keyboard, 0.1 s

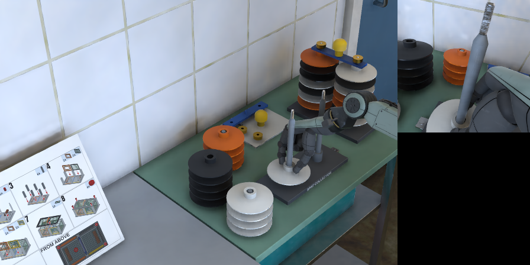R 218 1140 1414, -32 91 -27, -65 0 76, 19, tips 20 28 149, 20 80 151, 8 54 76, -14 50 67. Base. Camera 1213, -2 59 81, 100 3 0

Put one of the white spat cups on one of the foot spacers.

> z9 middle 0 0 2 ring 0 -1 2
